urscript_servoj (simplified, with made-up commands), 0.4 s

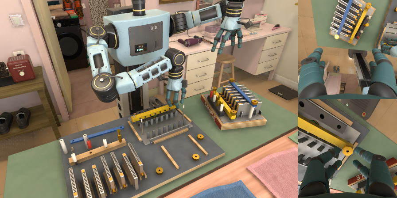R joints 62 21 -72 113 -116 103 149, 381 -10 73, 7 4 -100, -43 91 0, 32, tips 18 -24 131, 19 24 132, -19 22 131, -19 -22 131. L joints 115 60 -87 110 -69 109 -36, 407 247 291, 0 0 -100, 0 -100 0, 112, tips 19 66 131, 19 -66 131, -19 -66 131, -19 66 131. Torso joints 728. Base. Camera 964 -510 607, -71 43 -56, 53 85 -3
right: servoj([1.0897, 0.3735, -1.2603, 1.9752, -2.0207, 1.8014, 2.5918])
right: rq_move(183)
right: set_thumb([0.018, -0.024, 0.131])
right: set_index([0.019, 0.024, 0.132])
right: set_middle([-0.019, 0.022, 0.131])
right: set_ring([-0.019, -0.022, 0.131])
left: servoj([2.0074, 1.0521, -1.5116, 1.9248, -1.2021, 1.8985, -0.6298])
left: rq_move(0)
left: set_thumb([0.019, 0.066, 0.131])
left: set_index([0.019, -0.066, 0.131])
left: set_middle([-0.019, -0.066, 0.131])
left: set_ring([-0.019, 0.066, 0.131])
set_torso([0.728])
set_base([0.000, 0.000, 0.0000])

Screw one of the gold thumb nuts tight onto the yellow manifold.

right: servoj([1.1714, 0.3870, -1.3330, 1.9697, -1.8961, 1.7010, 1.6728])
right: rq_move(184)
right: set_index([0.019, 0.024, 0.131])
right: set_middle([-0.019, 0.023, 0.131])
right: set_ring([-0.019, -0.023, 0.131])
